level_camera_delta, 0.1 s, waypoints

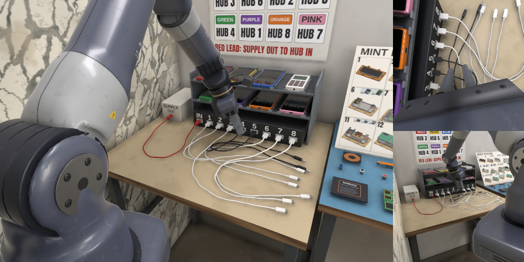R 107 394 705, 38 92 -6, -8 -3 -100, 24. Base. Camera 471, -3 49 87, 100 7 0

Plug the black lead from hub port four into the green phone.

R585507467499534497500 B500499500
